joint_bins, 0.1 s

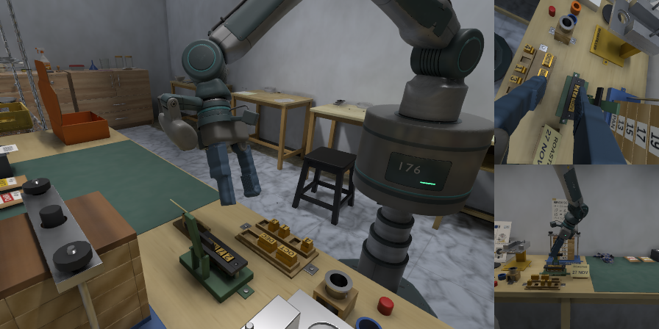R joints 39 57 74 38 56 42, 630 -329 907, 31 40 -86, 93 -29 20, 50. Torso joints 229. Base. Camera 984 -114 1157, -81 -42 -40, -47 88 3

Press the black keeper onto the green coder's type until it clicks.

done
